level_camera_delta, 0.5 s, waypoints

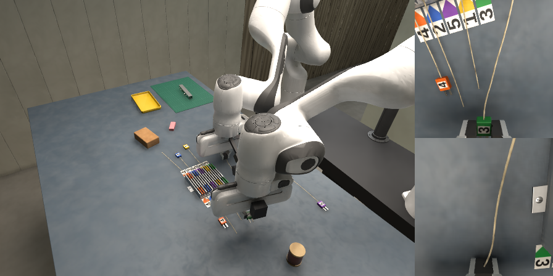R 62 627 727, 0 100 0, -91 0 -41, 0. L 110 586 453, 0 100 0, 96 0 28, 15. Camera 642, 0 60 80, 100 0 0

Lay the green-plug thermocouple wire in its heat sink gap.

R490467505500504500500 L500499505500499500485
